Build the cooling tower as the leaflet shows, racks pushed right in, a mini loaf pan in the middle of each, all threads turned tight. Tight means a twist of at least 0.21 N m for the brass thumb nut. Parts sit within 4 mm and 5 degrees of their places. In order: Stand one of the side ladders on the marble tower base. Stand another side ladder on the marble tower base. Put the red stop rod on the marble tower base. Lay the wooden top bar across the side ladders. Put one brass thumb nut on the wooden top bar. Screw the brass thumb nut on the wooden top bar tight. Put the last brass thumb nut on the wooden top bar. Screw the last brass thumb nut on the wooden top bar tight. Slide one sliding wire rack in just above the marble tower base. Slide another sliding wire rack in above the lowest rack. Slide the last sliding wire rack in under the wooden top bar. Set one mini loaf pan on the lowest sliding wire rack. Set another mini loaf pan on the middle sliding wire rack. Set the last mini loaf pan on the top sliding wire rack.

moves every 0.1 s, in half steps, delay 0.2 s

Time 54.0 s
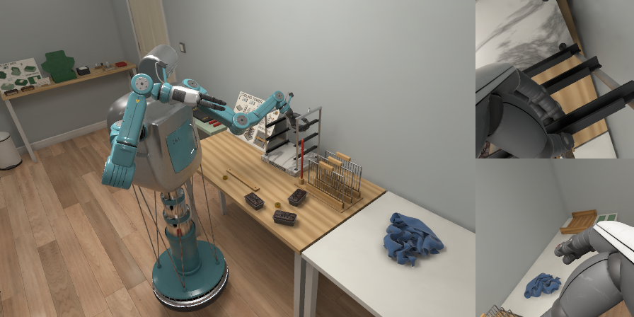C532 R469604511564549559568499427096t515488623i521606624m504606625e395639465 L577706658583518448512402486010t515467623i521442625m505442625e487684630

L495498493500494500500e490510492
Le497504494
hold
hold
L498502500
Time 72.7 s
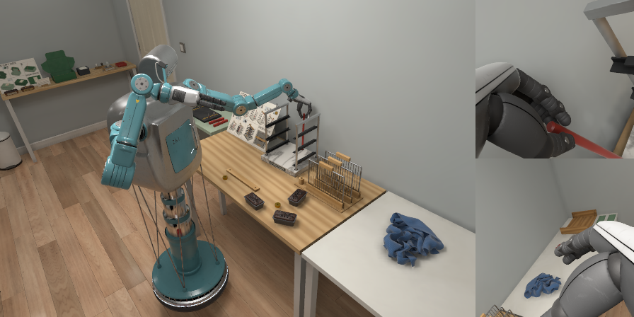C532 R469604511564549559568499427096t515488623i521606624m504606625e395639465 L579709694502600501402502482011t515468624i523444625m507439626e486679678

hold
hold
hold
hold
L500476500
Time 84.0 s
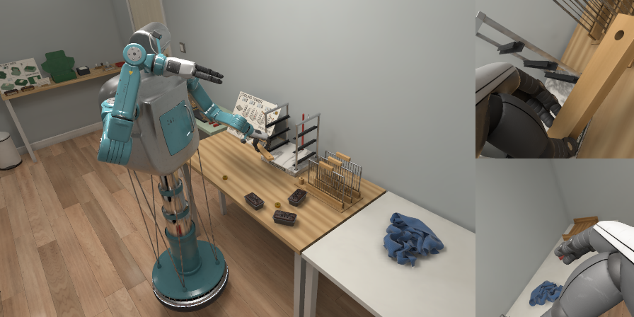C532 R469581511564549559568499427096t515488623i521606624m504606625e397619467 L516723634504598521402508480027t516473624i521430624m504432626e448685679

L572420529506504499500
L570420538508500499500e558460506
L567424547508496499500
L567426555508492501500
L564430561506488501500t497482494m501514494
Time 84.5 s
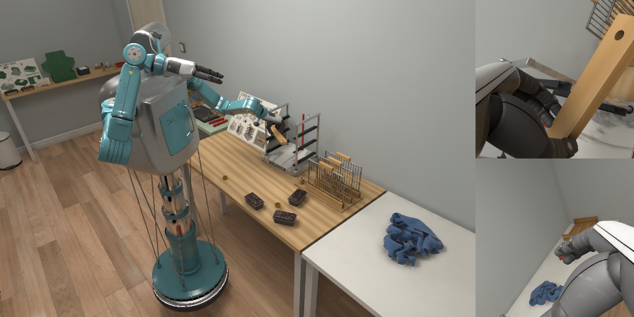C532 R469581511564549559568499427096t515488623i521606624m504606625e397619467 L535702641506596527402510486027t516473624i521430624m504432626e463677679

L559434568506484501500
L557440577504478501500
L554452584504470501500
L551466588503462504500
L541488578499458506500
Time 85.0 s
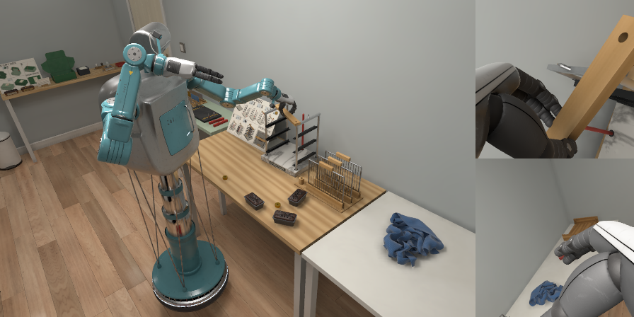C532 R469581511564549559568499427096t515488623i521606624m504606625e397619467 L552684658501594533404510474027t515473624i521431624m504432626e475667680

L526514554497460507500
L513524528499470504500
L504514509
L500504500
hold
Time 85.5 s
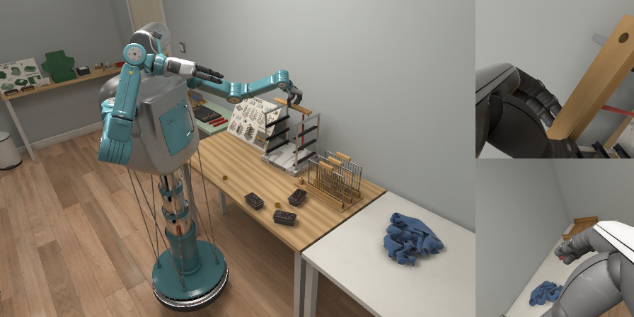C532 R469581511564549559568499427096t515488623i521606624m504606625e397619467 L560683675485594530417504444027t514473624i521431624m504432626e483660675

Lt500481495i500504500
L502498500497496496500
L502496498493490495500
L502498498493490495500
L502508498495494497500
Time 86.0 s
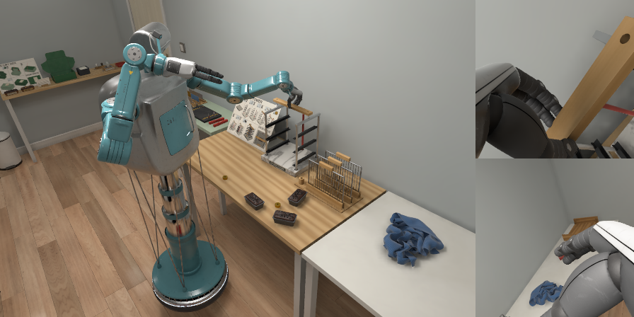C532 R469581511564549559568499427096t515488623i521606624m504606625e397619467 L560683675485595529419505442027t515473624i521431625m504432626e483660674

L500512500
L496510503
L495506505
L497508505502500502500
L498512502
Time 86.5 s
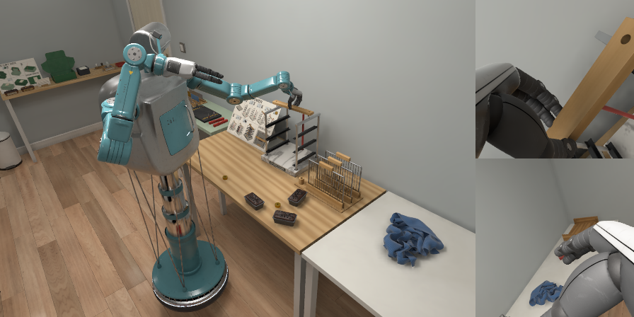C532 R469581511564549559568499427096t515488623i521606624m504606625e397619467 L560685675486596525422505438027t515473624i521431625m504432626e483661674

L500518500503500504500
L500522500503500504500
L500524500
L500520500502500502500t500490498i500502500m500507498
Lt500499500i499500500m500501500
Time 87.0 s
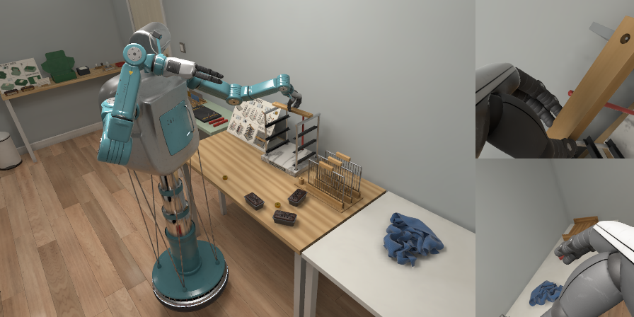C532 R469581511564549559568499427096t515488623i521606624m504606625e397619467 L560688676484595527422504438027t515473624i521431625m504432626e482662673

Lt500501500i500499500m500499500
Lt500501500i500498500m500499500
Lt500502500i500498500m500498500
Lt500502500i500497500m500498500
Lt500509500i500492500m500491499
Lt500508500i500494500m500493499
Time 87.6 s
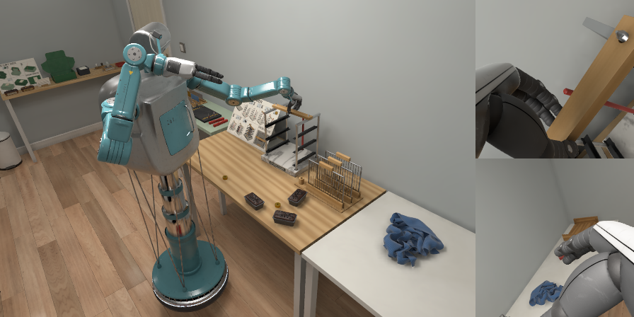C532 R469581511564549559568499427096t515488623i521606624m504606625e397619467 L560691676483595528422504438031t515475624i521429625m504430626e482662673

Li500497500
Lm500499500
hold
hold
hold
L503478493
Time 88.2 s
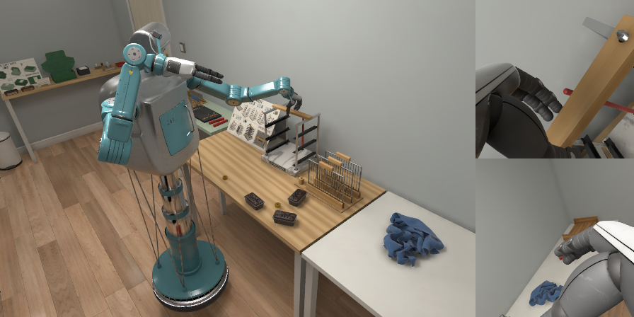C532 R469581511564549559568499427096t515488623i521606624m504606625e397619467 L560691676483595528422504438046t515484624i521423625m504422625e482662673

L508456486
L509448484
L508456486e517476495
L505472493
hold
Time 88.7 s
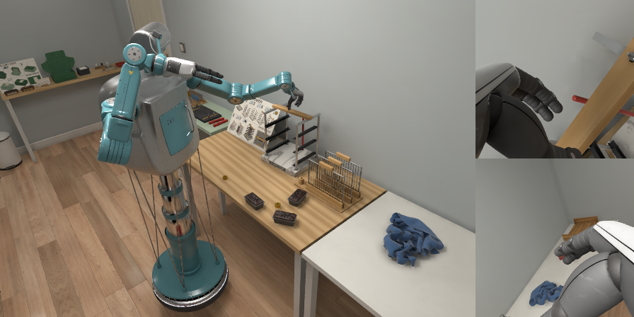C532 R469581511564549559568499427096t515488623i521606624m504606625e397619467 L561683673484595528422504438047t515484624i521423625m504422626e485659671

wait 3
Lt500503500i500496501m500499500
Lt500511501i501487502m500491501
Lt500521500i502481501m501481501
Lt501524499i503477498m502475500
Lt501518498i502484497m502480499
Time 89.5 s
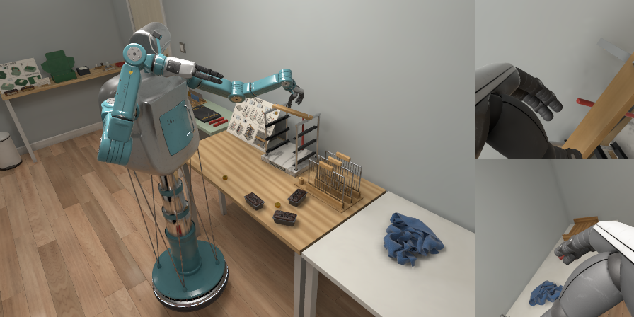C532 R469581511564549559568499427096t515488623i521606624m504606625e397619467 L562680673483595528422504438054t515487625i521417627m504420626e486657671

hold
Lt500503499
hold
L497498496500504498500t500498501i500503501m500502500
L490490479499518492500t500493501i500505501m500508499
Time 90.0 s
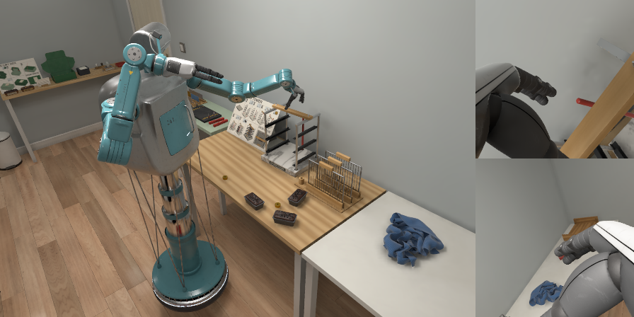C532 R469581511564549559568499427096t515488623i521606624m504606625e397619467 L562680673483595528422504438096t515512623i524395624m506394626e486657671

L478484459496532487500t500488501i500507501m500512500
L455500443494540487500t500487501i500510500m500512500
L436526437495544493500i500511499m500512500
L425546436493542497500t500495499i500511500m500512500
L421554443494538499500t500497498i500512500m500512500
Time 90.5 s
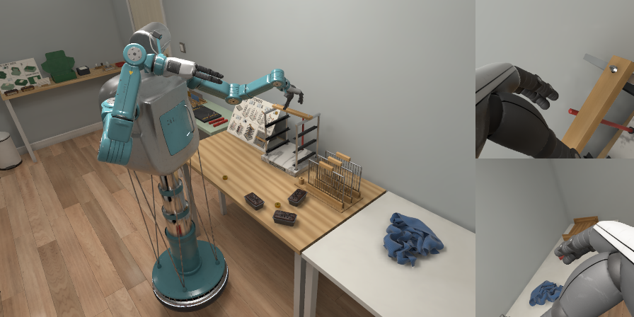C532 R469581511564549559569499427096t515488623i521606624m504606625e397619467 L557679665496596527411510455083t515502625i524403626m506405625e480663677

L418558452492534501500t500493499i500513500m500511500
L417562458492532503500t500490500m500505500
L416566463492530503500t500489500m500504500
L415568467493528505500t500497500m500503500e428514542
L415566471491526506500t500493500i500505500m500507499
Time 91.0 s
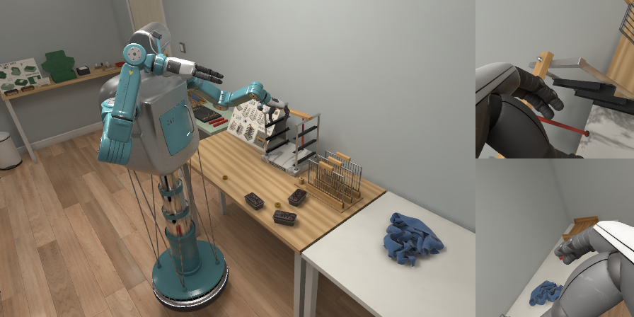C532 R469581511564549559569499427096t515488623i521606624m504606625e397619467 L537693651507597521401509487054t515491624i524422625m506422625e462674687

L416566475491526506500t500498500i500501500m500501500
L415568479493526505500t500494499i500502500m500502499
L416568483493526507500t499500500i500498500m500497500
L416568485491524508500
L416570487491524508500t500502500
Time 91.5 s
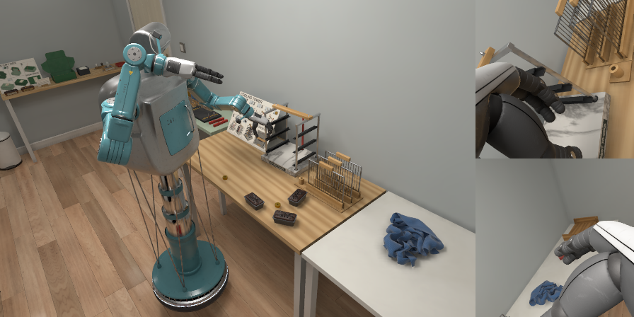C532 R469581511564549559569499427096t515488623i521606624m504606625e397619467 L514710643507599513401506512042t516482624i524426625m506426625e442676697

L415570489493524505500
L415570491493524505500
L415572493493522507500
L416572495493522507500
L416574499493524505500
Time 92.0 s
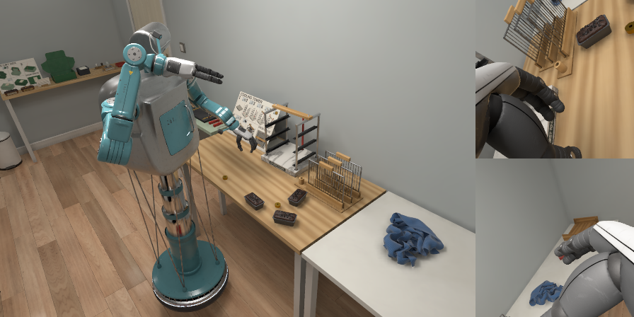C532 R469581511564549559569499427096t515488623i521606624m504606625e397619467 L491729639503600505406501534044t515483624i524424625m506424625e425673704

L419574501495524505500e470482512
L421576502495524505500
L425576503496524503500
L442568503500522498500
L462552501501518496500
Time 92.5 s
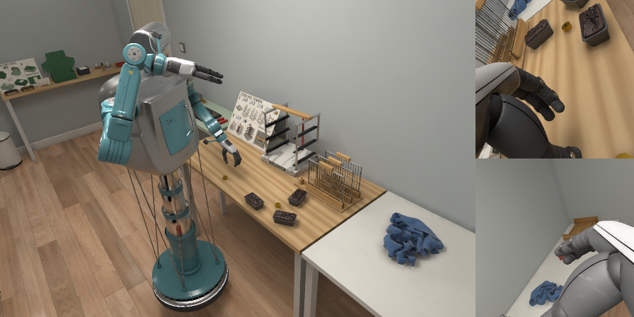C532 R469581511564549559568499427096t515488623i521606624m504606625e397619467 L469749639499600500415499553044t515483624i524424625m506424625e414668707

L482530501502510498500
L494510501
hold
hold
L500514500
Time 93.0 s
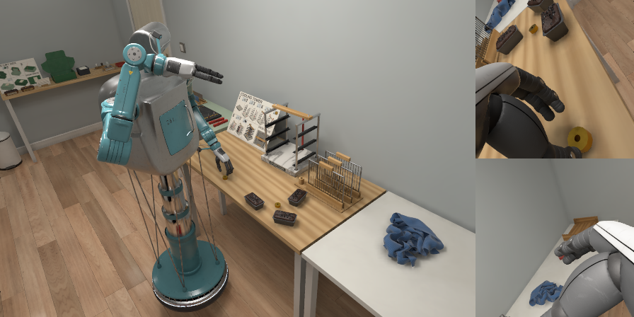C532 R469581511564549559568499427096t515488623i521606624m504606625e397619467 L460760639500600500423500564044t515483624i524424625m506424625e410670705

L500528500
L500534500
L502532500
L500532500
L500528500
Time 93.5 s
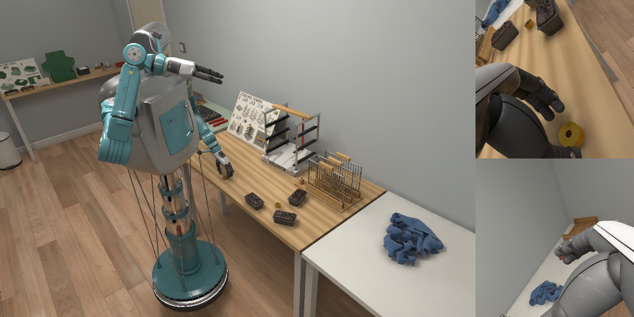C532 R469581511564549559568499427096t515488623i521606624m504606625e397619467 L460766639500600500423500563044t515483624i524424625m506424625e410672703

L500516500
hold
L500502500
Lt500497500i500502500m500502500
Lt500495500i500505500m500504500
hold
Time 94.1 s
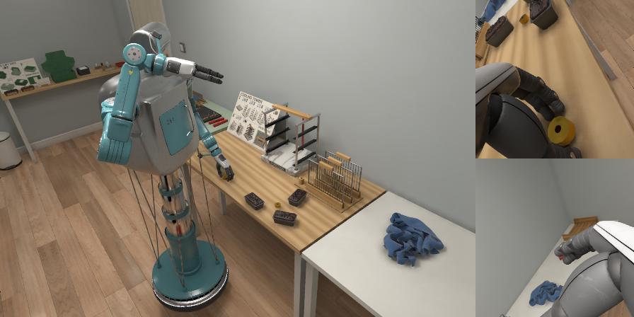C532 R469581511564549559568499427096t515488623i521606624m504606625e397619467 L460770639500600500423500564044t515483624i524424625m506424625e410675700

L500502500498500500500t500495500i500504500m500504500
Lt500495500i500504500m500504500
Li500504500m500504500
Lt501495500i500504500m500504500
Lt501495500i500504500m500504500
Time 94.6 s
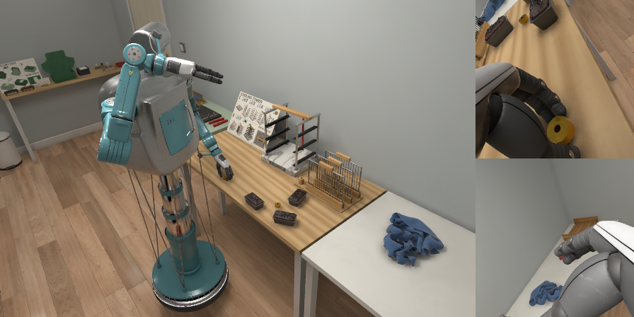C532 R469581511564549559568499427096t515488623i521606624m504606625e397619467 L460770639499600500423500564035t514481624i524431625m506430625e410675700

Lt501494500i500504500m500504500
Lt501494500i500504500m500504500
Lt500493500i500504500m500504500
Lt500493499i500505500m500504500
Lt500492499i500505500m500505500
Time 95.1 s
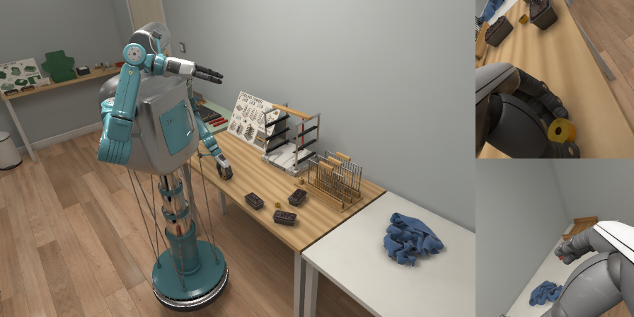C532 R469581511564549559568499427096t515488623i521606624m504606625e397619467 L460770639499600500423500564027t515478625i524437625m506435625e411675700

Lt501493499i500501500m500501500
Lt501487497i499504498m500503498
Lt502479495i498506497m500506497
L502500500t502478494i498508497m500508496
L502484500i499509497
L502466500i499510497
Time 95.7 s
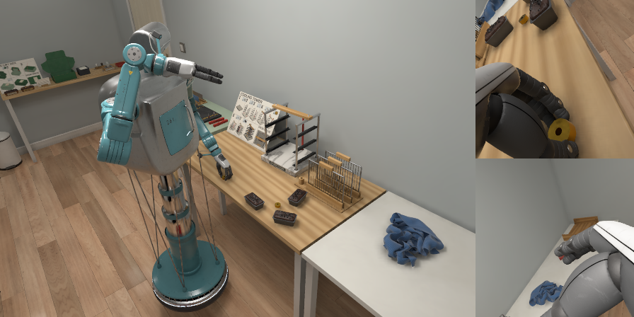C532 R469581511564549559568499427096t515488623i521606624m504606625e397619467 L460770639499600500423500564022t515476625i524439625m506438625e411675700

L500460502m499509497
L500464500
L500478500
L500490500
hold
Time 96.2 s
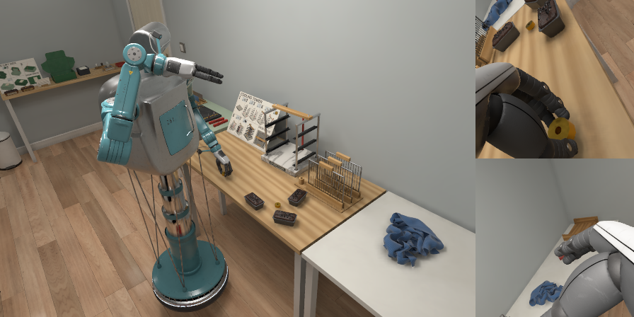C532 R469581511564549559568499427096t515488623i521606624m504606625e397619467 L460763639500600500423500564021t515474624i524438625m506437625e410671704

hold
L515486514507486493500
L532470529516472487500
L537458538519462482500e431508466
L538452544518456478500e425510455
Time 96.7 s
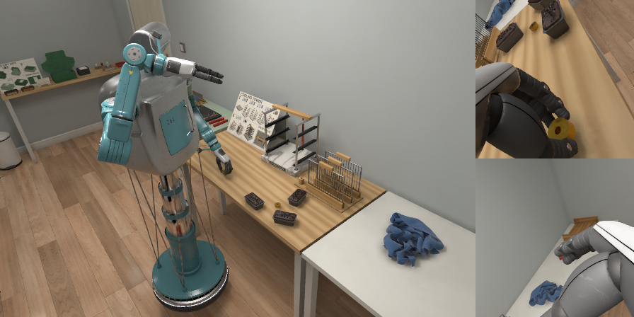C532 R469581511564549559568499427096t515488623i521606624m504606625e397619467 L460761640501600500422500563021t515474624i524439625m505437625e408671704

L540446550518452478500
L538442552518452478500
L538440554516452477500
L538438554514452477500e464514448
L538434554512452477500e490516465
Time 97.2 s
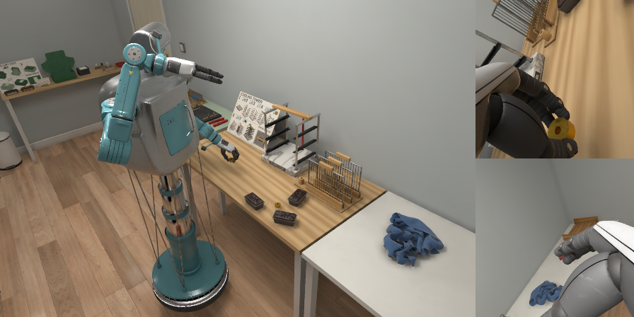C532 R469581511564549559568499427096t515488623i521606624m504606625e397619467 L471749652513597519405507530021t515474624i524439625m505437625e390673692

L540432554510450478500e511518482
L542430553508450478500e527524491
L544426553508450478500t501482495m500510495e536528487
L549424554506450479500e542536476
L552422553502450479500e557540477
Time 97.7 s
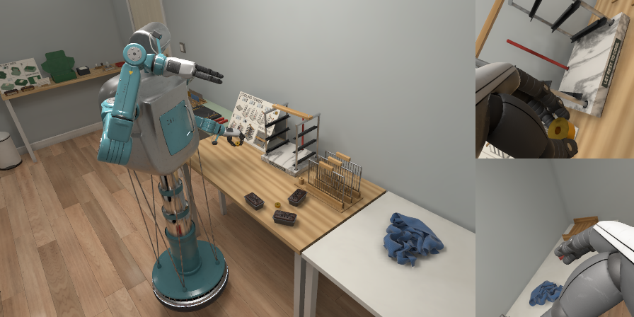C532 R469581511564549559568499427096t515488623i521606624m504606625e397619467 L482730668520590538405528484021t515474624i524439625m505437625e388678684

L554422553499450482500e575542478
L558422550497450482500e588542470
L564422547495452485500e600540459
L567424547493454485500e613536453
L571424544489454486500e626526446
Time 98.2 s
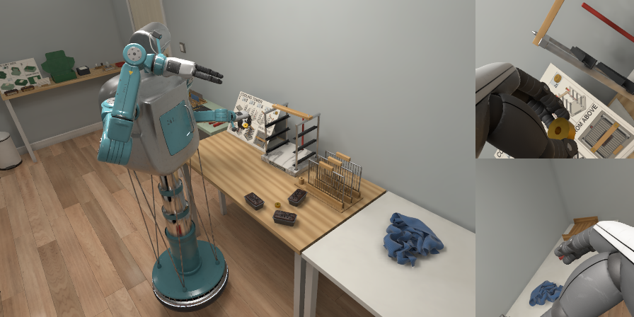C532 R469581511564549559568499427096t515488623i521606624m504606625e397619467 L496709683516587547428543445021t515474624i524439625m505438625e405688678

L573426542486454488500e641512446
L578428539482456489500e651494434
L584432536478458490500e653474437
L587440531474458491500e655452435
L589448529470460493500e651430438
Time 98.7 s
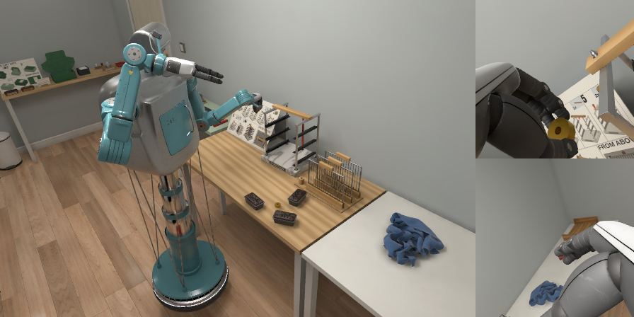C532 R469581511564549559568499427096t515488623i521606624m504606625e397619467 L512692693508590542459542419021t515474624i524439625m505438625e440693664

L585464521465462496500e635416447
L576482517463466497500e613408463
L557502512467470498500e580420473
L536516506471478499500e551440480
L516514501484488501500e524468489
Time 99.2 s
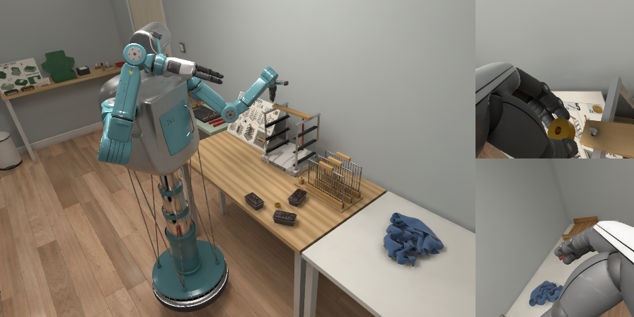C532 R469581511564549559568499427096t515488623i521606624m504606625e397619467 L536680699500599513498513401021t515474624i524439625m505438625e477674649

L506506501
hold
hold
L494506503502500498500
L491512506
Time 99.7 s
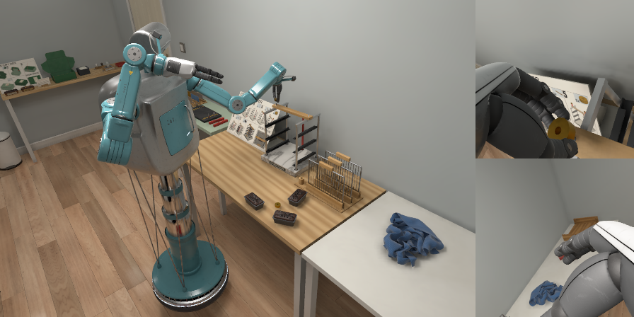C532 R469581511564549559568499427096t515488623i521606624m504606625e397619467 L541682699499600499509500400021t515474624i524439625m505438625e484665647

L493516505
L498516502
L500516500
L500514498500508500500
L500508500500546500500
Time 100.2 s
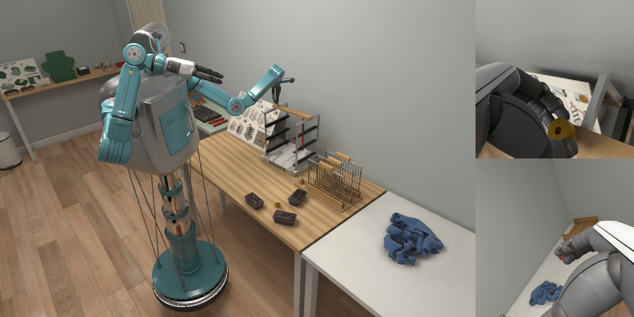C532 R469581511564549559568499427096t515488623i521606624m504606625e397619467 L540685700500600500509500400021t515474624i524439625m505438625e482668647

L500504500500588500500
L500502500500610500500t499481495i497510497m501509497
L500502500500614500500
L498504502502614500500
L498504502502614500500
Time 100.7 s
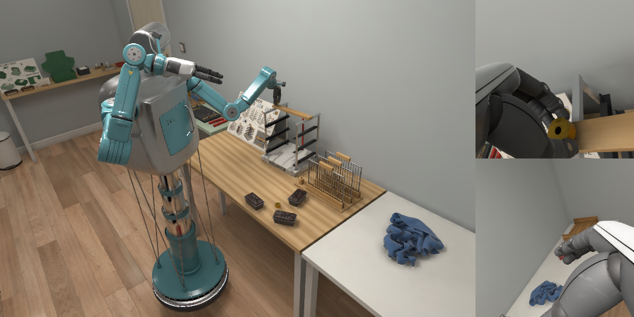C532 R469581511564549559568499427096t515488623i521606624m504606625e397619467 L540687700500600500458500409021t516474624i524439625m506438625e475676649

L498504500500614500500
L500504502498614500500
L500504502500614500500
L498504502500608500500
L498504502500568500500
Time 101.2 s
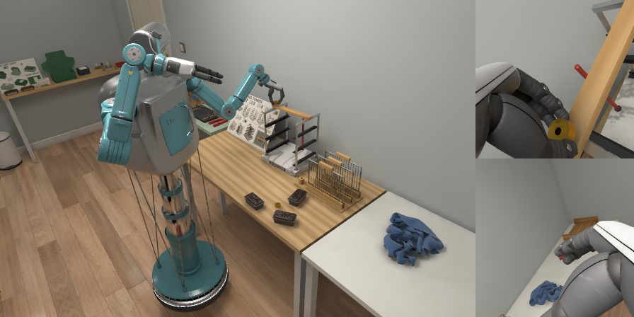C532 R469581511564549559569499427096t515488623i521606624m504606625e397619467 L540687700500600500400500490021t514475625i523439625m507438625e469678666

L501504504498526500500
hold
hold
Lt500485496i499507497m500506497
Lt500495499i500502499m500502499
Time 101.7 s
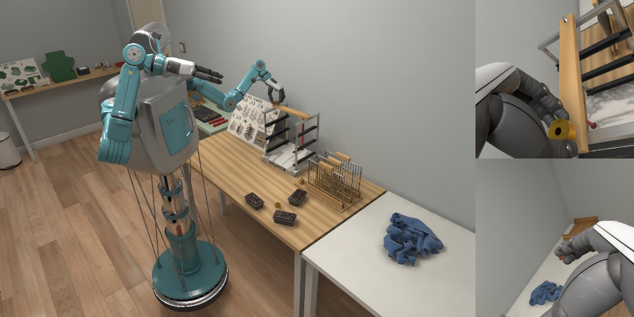C532 R469581511564549559568499427096t515488623i521606624m504606625e397619467 L540687700501600500409500541021t514475625i523439625m507438625e470673677

Lt500501500i500499500m500499500
Lt500501500i499499500m500499500
Lt500502500i499498500m500498500
L500502500t500502500i500498500m500497500
Lt500504500i500496500m500496500
Lt500503500
Lt500500499i500496500m500497500
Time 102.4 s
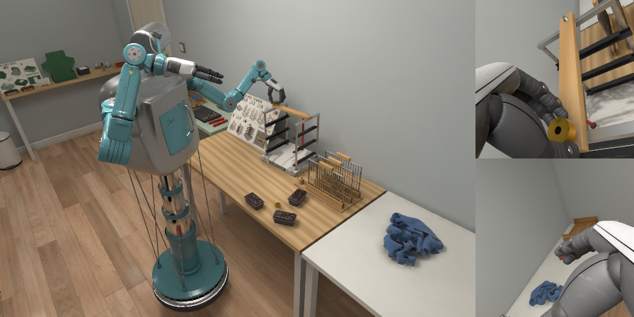C532 R469581511564549559568499427096t515488623i521606624m504606625e397619467 L540687700500600500409500540027t515478625i523436625m507435625e470673677

Lt500497500i500497500
L500500500500492500500
L500500500500454500500t500497500
L500498500500414500500
L500498498500392500500e494532424
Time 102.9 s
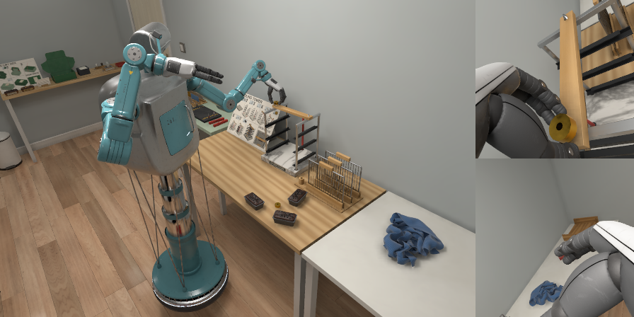C532 R469581511564549559568499427096t515488623i521606624m504606625e397619467 L540687700500600500408500539032t515478624i523431625m507431625e470674676

L500498498500386500500
L502498498500386500500
L502496500500388500500
L502496500500388500500
L502498500500386500500i500502500m500502500
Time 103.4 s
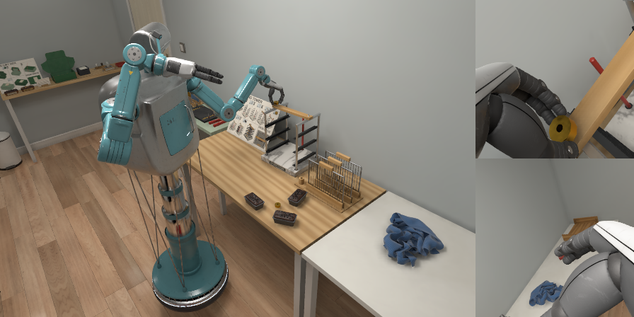C532 R469581511564549559568499427096t515488623i521606624m504606625e397619467 L540687700500600499409500459030t515476624i523431625m507431625e469680659

L502498500502386502500t501497500i500501500m500501500
L502496500502402502500t501493499i500502500m500502500
L502496500502478502500t501490498i500503499m500503499
L500500502502562502500t501491498i500504499
L498502500502604500500i500505499m500503499e451548531
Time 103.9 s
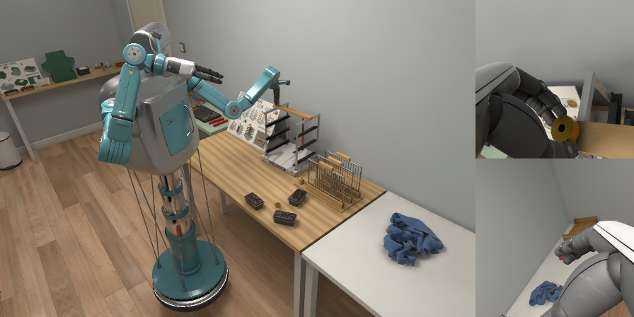C532 R469581511564549559568499427096t515488623i521606624m504606625e397619467 L540686700501600499495499400028t515475624i523432625m507432625e480670646

L498500500500614500500t501493498m500503499
L500500500500616500500i499505499
L502498502502614500500t500492499
L500498502502614500500
L500500502500616500500t499494499i500504499
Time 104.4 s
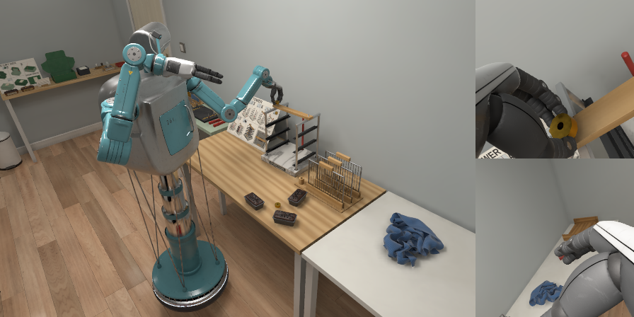C532 R469581511564549559568499427096t515488623i521606624m504606625e397619467 L540686700500600500425500434022t516471623i524433625m507435624e471679654

L500500500498616500500t500498499i500501500m500501500
L498498502498600498500t500501499i500499500m500499500
L500498502498522498500t500501499
L500498500498438500500t500501500e496522454
L499498496500396500500m500499500
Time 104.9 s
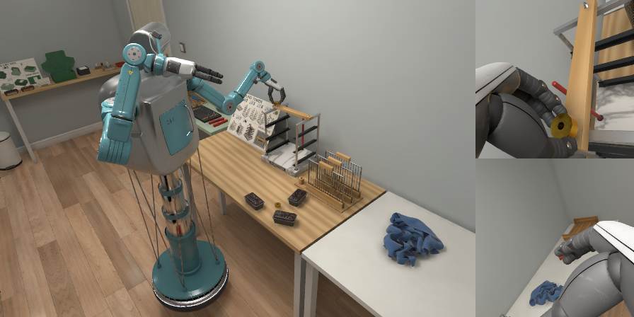C532 R469581511564549559569499427096t515488623i521606624m504606625e397619467 L540686700500600501404500528023t516472624i523432625m507435624e470675674

L500498498500388498500
L502500500500386500500
L502500502500386500500
L502498500500386500500t501498500
L502500500500386500500t500501500i500502500m500501501
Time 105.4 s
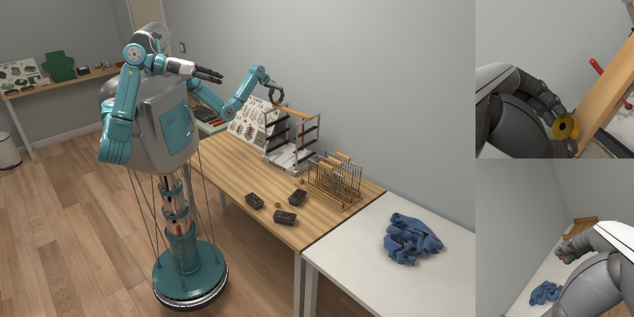C532 R469581510564549559568499427096t515488623i521606624m504606625e397619467 L540686700500600500409500459026t516474624i523432625m507434624e470679658

L502500500500386500500t501498500i500501500m500499501
L504498499502400502500t502493499i500502500m500501500
L504498499502478502500t503488498i500503499m500503499
L502500502502562500500
L498502502502604500500i500504499
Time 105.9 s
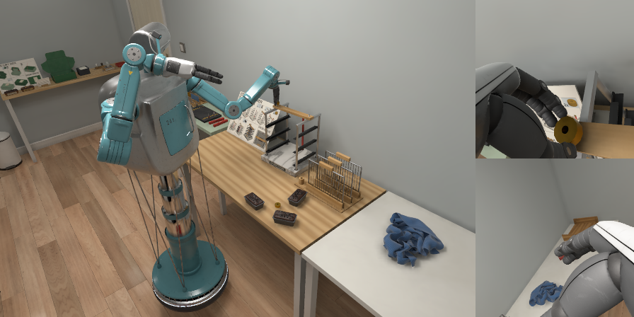C532 R469581511564549559568499427096t515488623i521606624m504606625e397619467 L540686700501600499495499400027t512476624i523433625m507434625e480670646

L500500502502612500500i499505499m500502499e457540544
L502500502502614500500t500493498i499506499
L502500502502614500500m500503499
L500500502500614500500t499492499
L498500502500614500500t499494499i500504499m500502500
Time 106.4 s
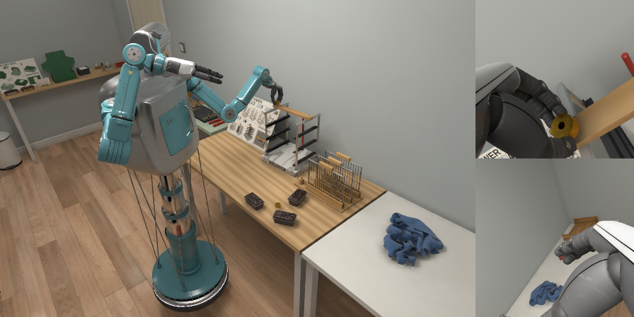C532 R469581511564549559568499427096t515488623i521606624m504606625e397619467 L540686700500600500425500434021t515471624i523433625m507436624e471679654

L498500500500616500500t500498500i500501500m499500500
L500500500500600500500t501500500i500499500m500499500
L500500502498522500500t501501500i500499500m500498500
L500500500498438500500t500502500i500499500e496520456
L500500498498396498500
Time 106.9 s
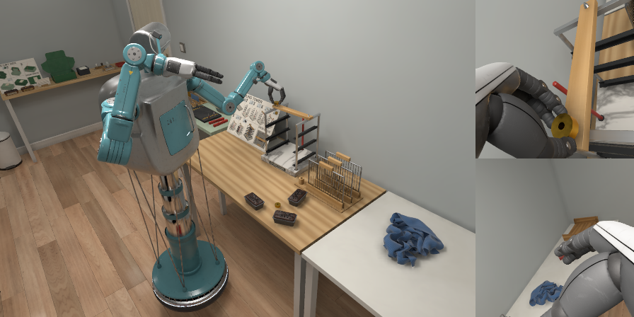C532 R469581511564549559569499427096t515488623i521606624m504606625e397619467 L540686700500600501404500528023t515472624i524432626m506436624e470675673

L500498498498388498500
L500500500500386500500t500500499
L502500502500386500500
L502498500500386500500
L502498498500386500500t500502501i500503500m500500501
